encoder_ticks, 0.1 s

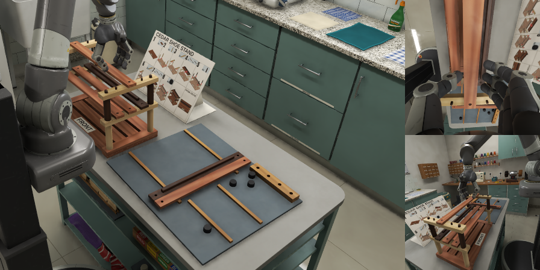R joints -33 22 8 105 -22 59 29, 483 334 329, 7 2 -100, 100 -1 7, 44, tips 0 -35 175, 30 32 177, 0 32 177, -30 32 178. Torso joints 874. Base. Camera -329 -988 1131, 57 57 -59, 74 -67 8
1677,2294,2139,3238,1796,2716,2377,44,0,-35,175,30,32,177,0,32,177,-30,32,178,874,0,0,2048

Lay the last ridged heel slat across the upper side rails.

1695,2261,2117,3257,1803,2734,2406,45,0,-35,175,30,34,178,0,33,178,-30,34,178,874,0,0,2048
